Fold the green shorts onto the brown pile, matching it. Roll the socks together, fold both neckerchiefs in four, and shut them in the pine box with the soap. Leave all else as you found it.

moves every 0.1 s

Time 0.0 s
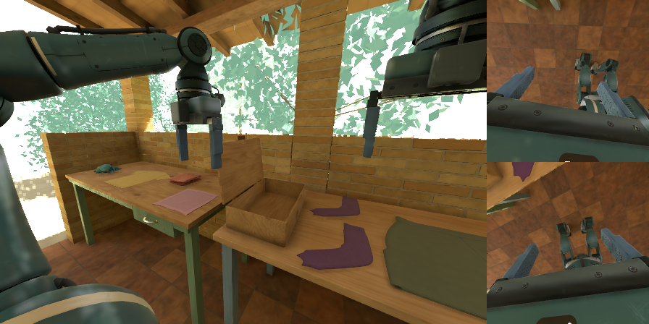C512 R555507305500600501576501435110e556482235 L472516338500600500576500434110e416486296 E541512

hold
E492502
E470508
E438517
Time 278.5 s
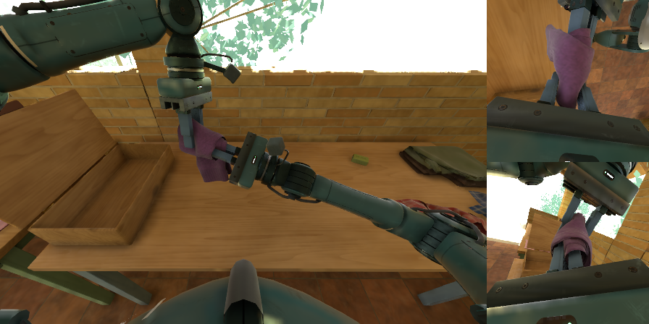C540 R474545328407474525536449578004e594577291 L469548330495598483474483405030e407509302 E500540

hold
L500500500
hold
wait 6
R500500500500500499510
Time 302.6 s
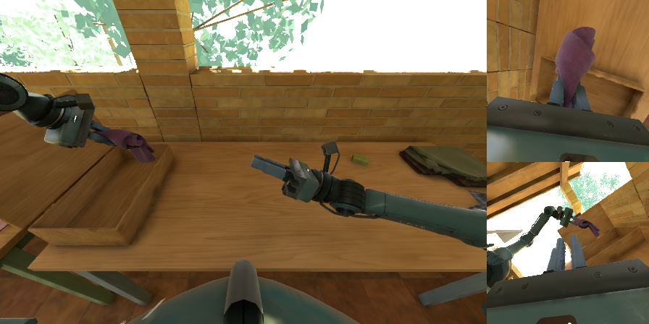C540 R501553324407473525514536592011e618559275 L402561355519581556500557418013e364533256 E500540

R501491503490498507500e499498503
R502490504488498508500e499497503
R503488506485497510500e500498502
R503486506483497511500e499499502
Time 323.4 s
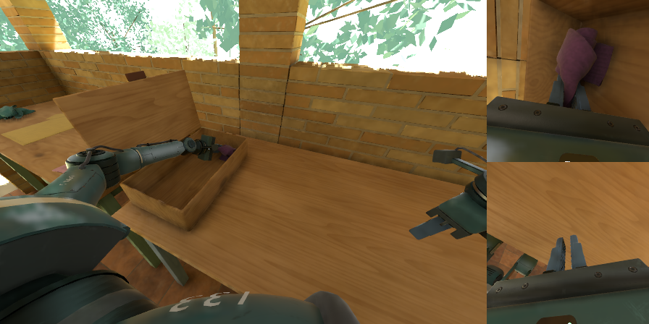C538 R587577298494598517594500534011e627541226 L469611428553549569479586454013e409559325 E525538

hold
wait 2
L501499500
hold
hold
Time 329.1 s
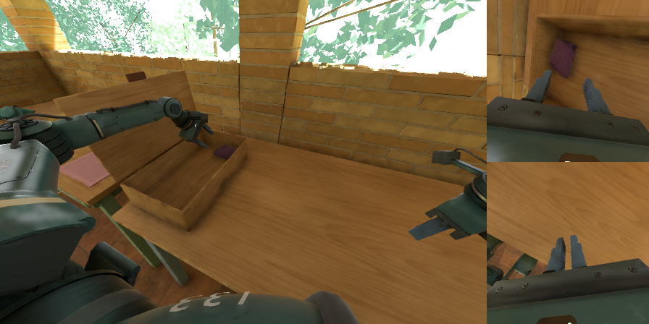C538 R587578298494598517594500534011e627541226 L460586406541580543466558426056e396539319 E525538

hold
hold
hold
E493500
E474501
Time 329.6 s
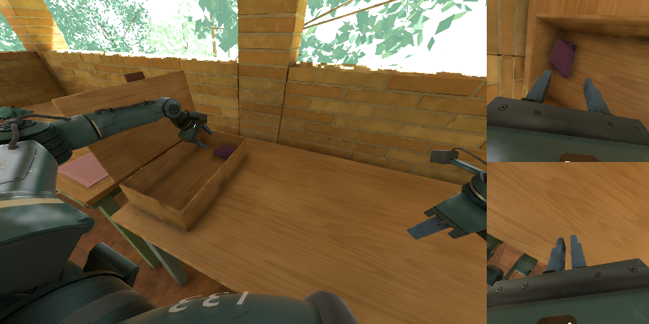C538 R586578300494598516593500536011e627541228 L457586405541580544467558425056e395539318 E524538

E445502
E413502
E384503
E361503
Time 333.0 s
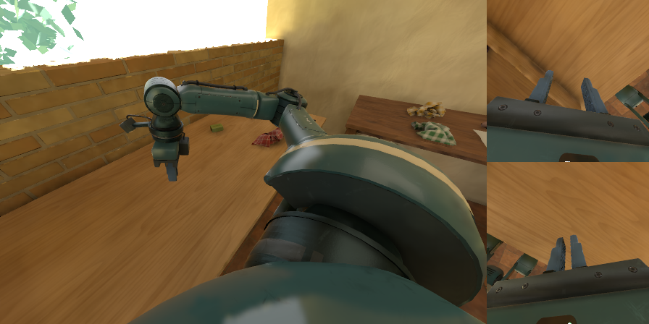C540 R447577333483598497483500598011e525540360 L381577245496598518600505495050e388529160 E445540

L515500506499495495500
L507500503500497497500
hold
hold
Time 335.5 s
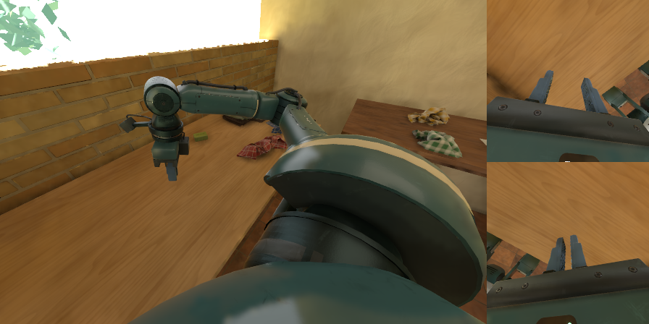C540 R447577333483598497483500598011e524540359 L385577247500598517600500500050e386528161 E445540

B498467500
B498465500
B499464500
B499463500
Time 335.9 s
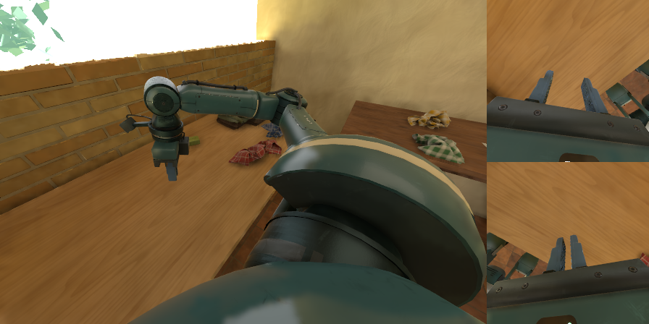C540 R447577333483598497483500598011e524540358 L385577247500598517600500500050e386528160 E445540

B498462500
B498462500
B498461500
B499460500
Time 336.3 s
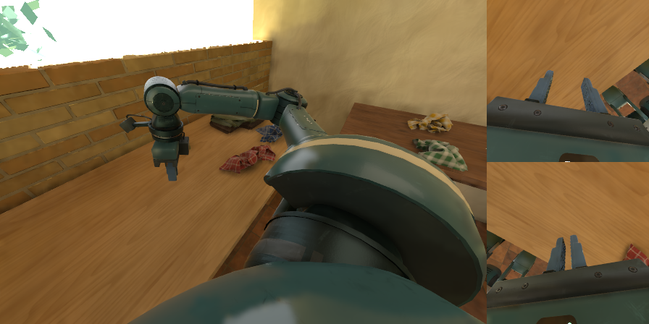C540 R447577333483598497483500598011e524540358 L385577247500598517600500500050e386528160 E445540

B499460500
B498460500
B498459500
B498459500
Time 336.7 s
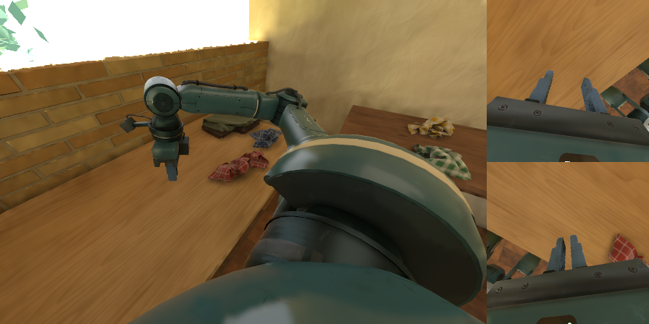C540 R447577333483598497483500598011e524540358 L385577247500598517600500500050e386528160 E445540

B499459500
B499459501
B498459501
B498459500
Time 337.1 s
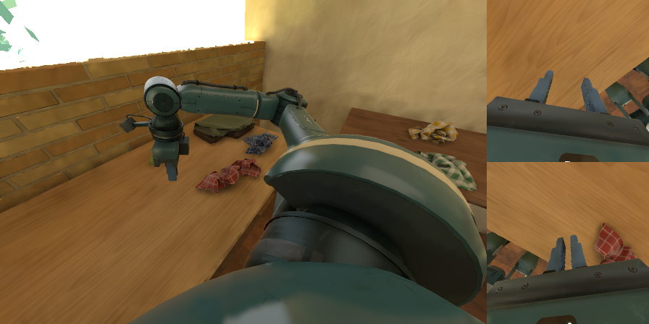C540 R447577333483598497483500598011e524540358 L385577247500598517600500500050e386528160 E445540

B498459500
B498460500
B498460500
L500500499 B499461500
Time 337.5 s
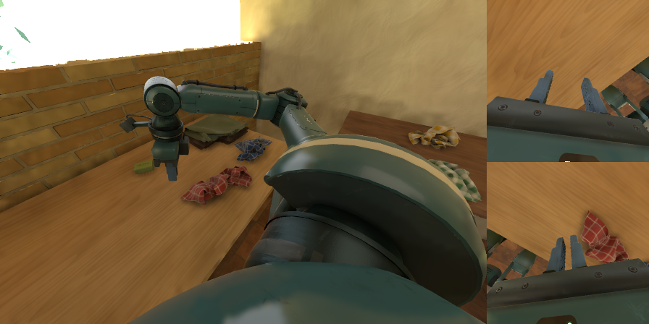C540 R447577333483598497483500598011e524540358 L385577247500598517600500500050e386528160 E445540

B499462500
B499463500
B498463500
B498464500
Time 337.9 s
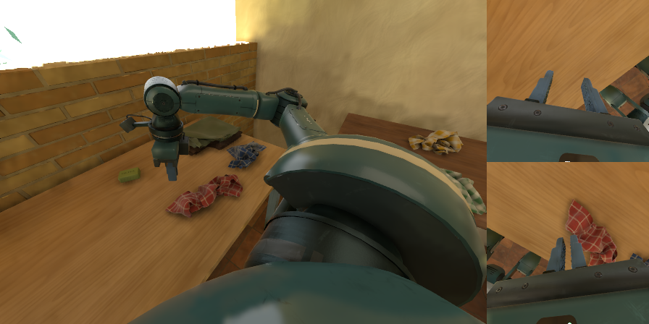C540 R447577333483598497483500598011e524540358 L385577246500598517600500500050e386528160 E445540

B498465500
B499466500
B499467500
B499469501
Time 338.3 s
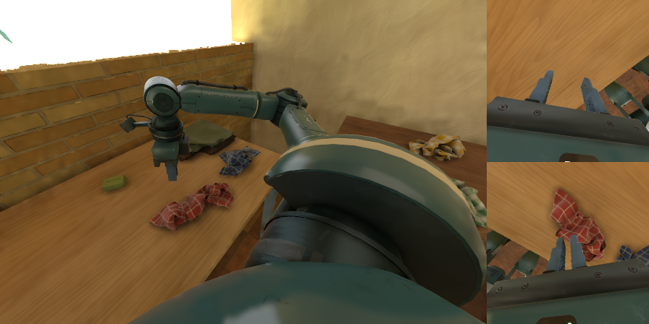C540 R447577333483598497483500598011e524540359 L385577246500598517600500500050e386528160 E445540

B499470501
B499471500
B499473500
B499475500
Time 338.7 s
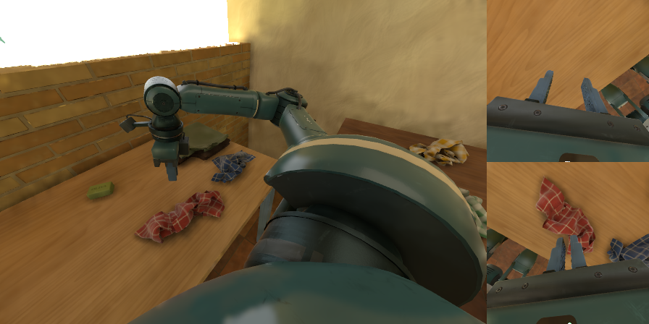C540 R447577333483598497483500598011e524540359 L385577246500598517600500500050e386528161 E445540

B499476500
B499478500
B499480500
B499481500
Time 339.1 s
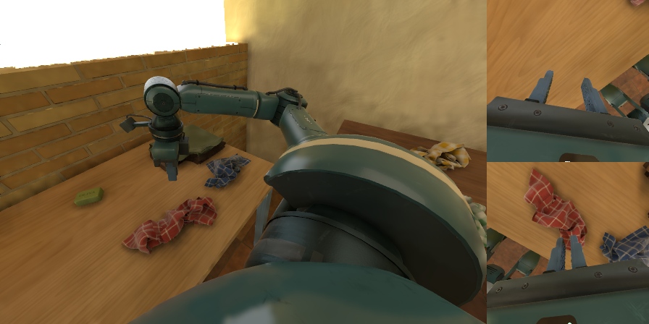C540 R447577333483598497483500598011e524540359 L385577246500598517600500500050e386528161 E445540

B499483500
B499485500
B499487500
B500489500
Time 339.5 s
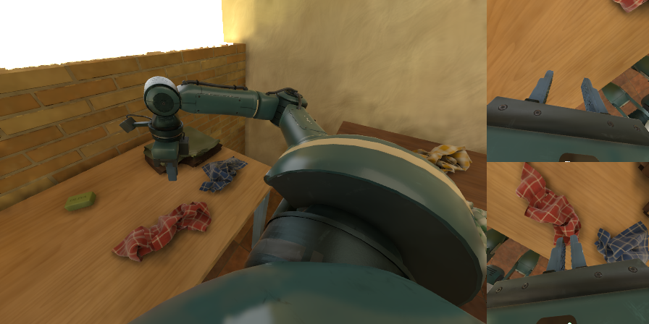C540 R447577333483598497483500598011e525540360 L385577246500598517600500500050e387528161 E445540

B500491500
B500493500
B500494500
hold
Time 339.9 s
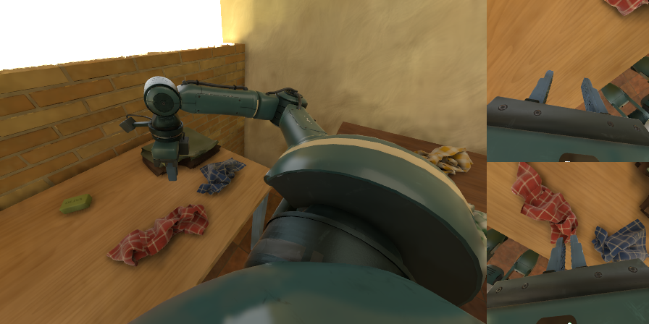C540 R447577333483598497483500598011e525540360 L385577246500598517600500500050e387528162 E445540

hold
hold
E502501
E517504
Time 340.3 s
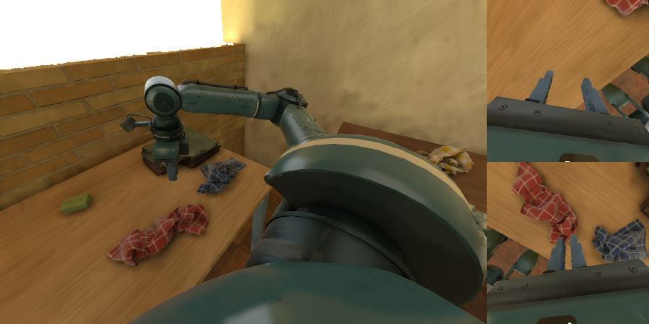C540 R447577334483598497483500599011e526540360 L385577247500598517600500500050e387528162 E445540

E546511
E581519
E611527
E628531
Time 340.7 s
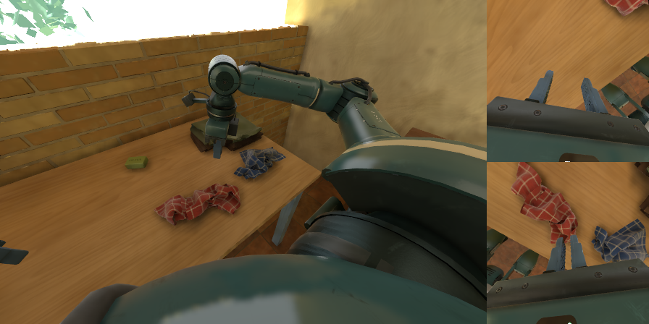C545 R484575345483598503517500598011e567539344 L397575285506598516594500466050e370527205 E465545

E630531
E616528
E587521
hold
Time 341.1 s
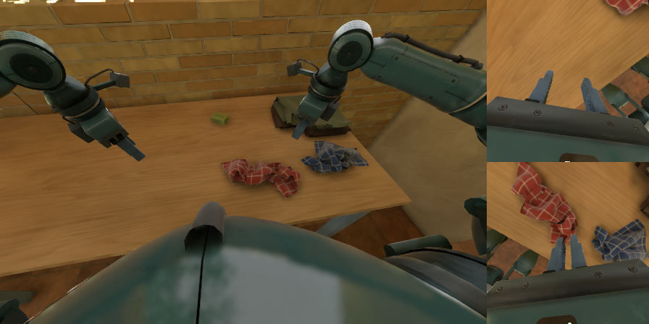C551 R536574340486598511560500580011e609537301 L431574326513598512568500427050e370525267 E492551

hold
hold
hold
hold
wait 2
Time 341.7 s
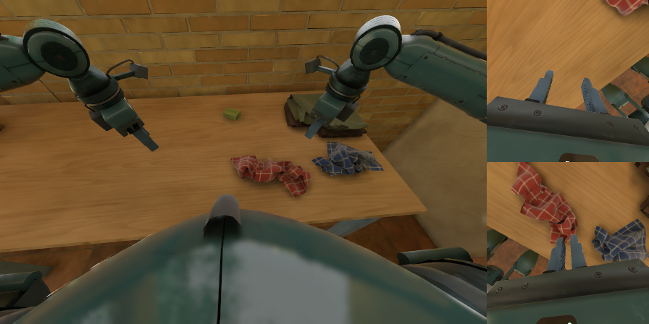C552 R541573339487598511564500577011e612537296 L435573329513598511565500424050e372525273 E495552

L507501504500501500500
L516502508499502501500
L525504514498504502500
L532507518498506502497
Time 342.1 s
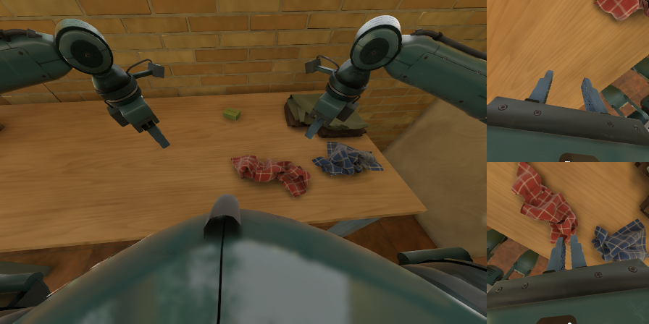C552 R541573339487598511564500577011e612537296 L443575334512599509561500421050e376524280 E495552

L538512520498507502500
L542516521497507503500e536500537
L542519520497507503500e541502536
L541521519498507502500e540507531
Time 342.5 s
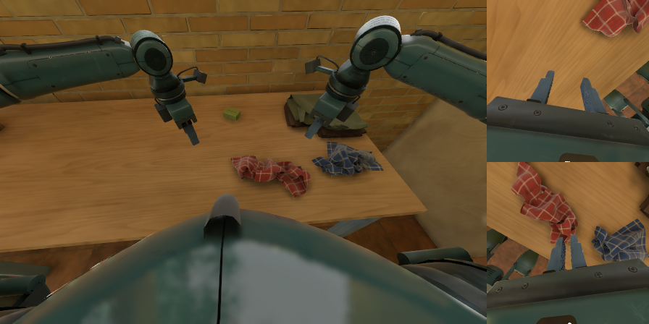C552 R541573339487598511564500577011e612537296 L461582342508600503553498415047e392524296 E495552

L539523517498508502500e540510527
L537524516498508503500e540511523
L535526515498506502500e540514520
L533528513498504501500e538515516
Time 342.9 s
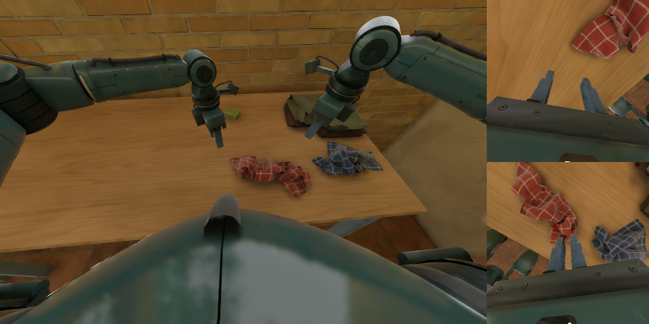C552 R541574339487598511564500577011e612537296 L476593349505600499544496410047e410530307 E495552

L528530510499503501500e532514511
L523529508
L517523506
L512517504
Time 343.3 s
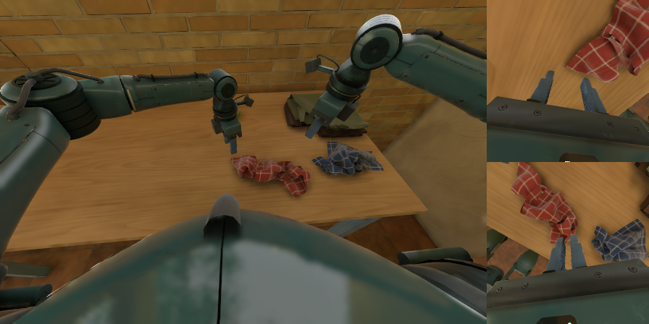C552 R541573339487598511564500577011e612537296 L485603352504600498542496409047e422536311 E495552

L506509502
hold
hold
hold
hold
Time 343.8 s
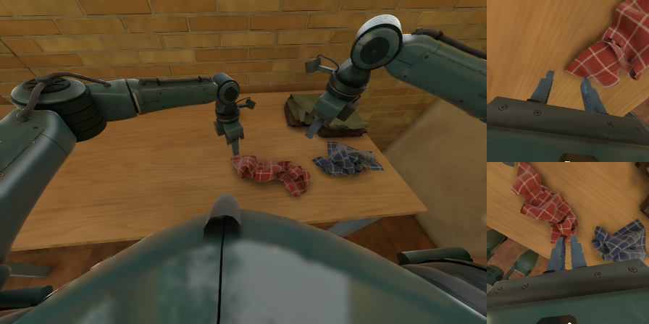C552 R541573339487598511564500577011e612537296 L487605353505600498542496409047e423537311 E495552

hold
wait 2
L500504500
L500509500
L500515500
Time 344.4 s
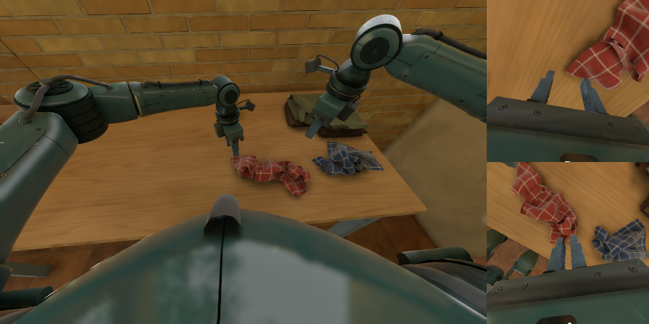C552 R541573339487598511564500577011e612537296 L486607353505600498542496409047e424538311 E495552

L500520501
L500523500
L500522500
L500517500
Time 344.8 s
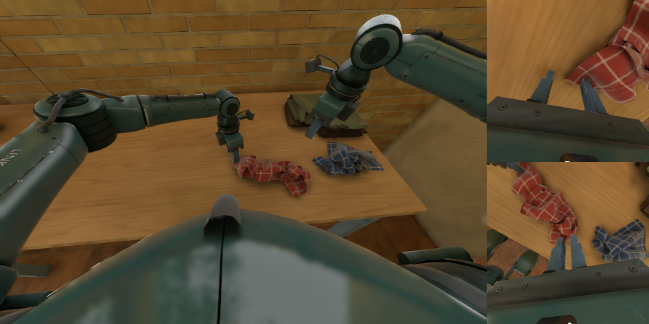C552 R541573339487598511564500577011e612537296 L487617353505600498542496409047e425543311 E495552

L500511500
L500506500
hold
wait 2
L500501500
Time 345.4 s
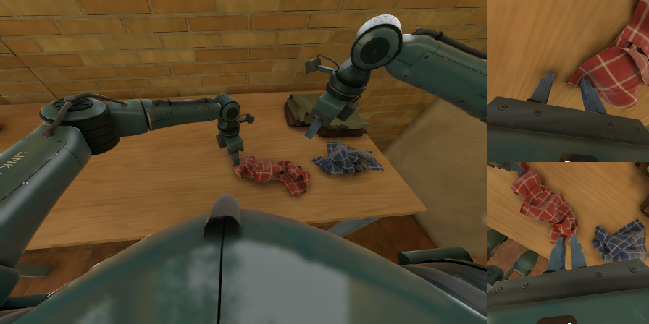C552 R541573339487598511564500577011e612537296 L487619353505600498542496409047e425545311 E495552

L500502500
L500502500
hold
hold
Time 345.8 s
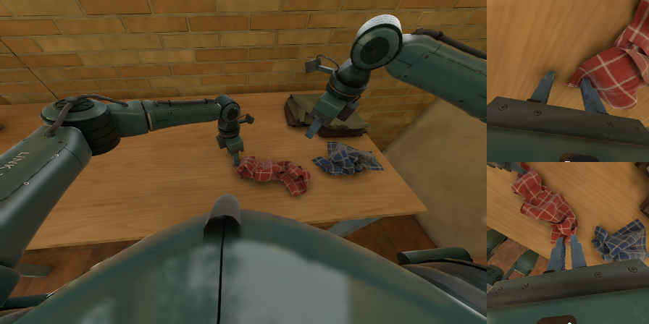C552 R541573339487598511564500577011e612537296 L487619353505600498542496409047e425545311 E495552

L500502500
L500503500
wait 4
L500502500
L500503500
hold
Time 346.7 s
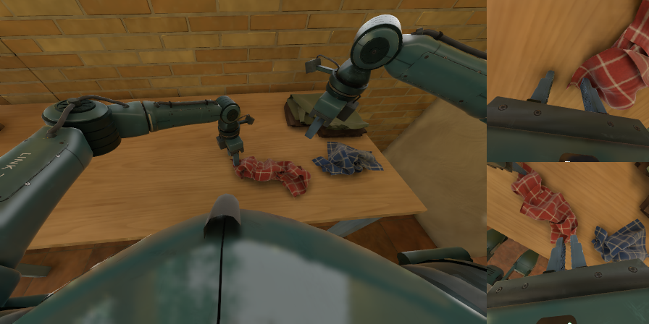C552 R541573339487598511564500577011e612537296 L487620353505600498542497409047e426546311 E495552

hold
L500503499500500500492
L501503497500500500486
L502503496
L501503497500500500490
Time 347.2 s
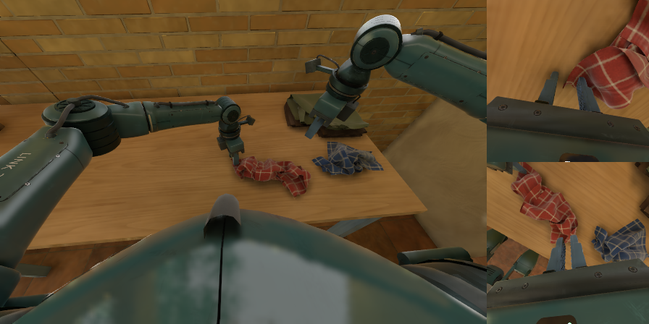C552 R541573339487598511564500577011e612537296 L487620352504600498542497409033e426546311 E495552

L501503496
L501504496500500500493e498498499
L501504496
L501504497500500500494
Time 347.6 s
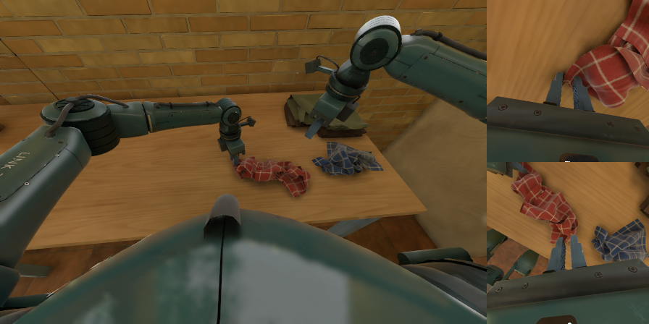C552 R541574339487598511564500577011e612537296 L488621351505600498542497409019e425545311 E495552

L501504496
L501504496500500500493
L501504495500500500493
L501504495
